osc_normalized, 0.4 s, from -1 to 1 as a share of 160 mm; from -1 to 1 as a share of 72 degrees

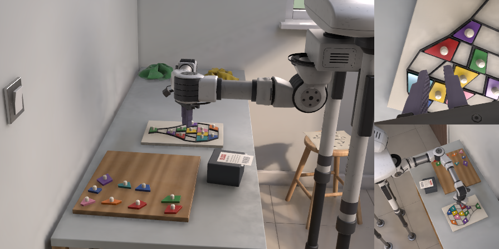R 611 -381 77, 0 0 -100, 53 -85 0, 21. Base. Camera 579 1520 851, 2 -92 -38, -100 -2 2

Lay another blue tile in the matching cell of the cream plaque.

[0.190, 0.631, 0.021, 0.002, -0.001, -0.215, 0.53, 0.000, 0.000, 0.000]
